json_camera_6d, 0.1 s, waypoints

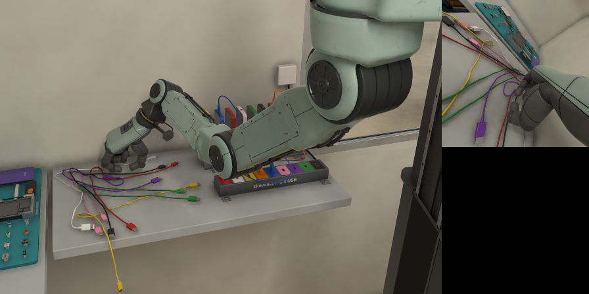R -268 65 1440, -5 76 65, -97 12 -21, 7, tips 22 37 129, 24 75 131, 8 52 89, -13 48 80. Camera 1612, -1 -88 -47
{"arm": {"position": [-0.268, 0.065, 1.440], "rotation": [0.235, 0.642, -0.730, -0.971, 0.119, -0.208], "gripper": 0.007, "thumb": [0.022, 0.037, 0.129], "index": [0.024, 0.075, 0.131], "middle": [0.008, 0.052, 0.089], "ring": [-0.013, 0.048, 0.080]}}

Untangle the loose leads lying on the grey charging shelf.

{"arm": {"position": [-0.276, 0.091, 1.439], "rotation": [0.273, 0.623, -0.733, -0.961, 0.141, -0.238], "gripper": 0.008, "thumb": [0.023, 0.037, 0.128], "index": [0.023, 0.075, 0.131], "middle": [0.008, 0.052, 0.089], "ring": [-0.013, 0.048, 0.079]}}
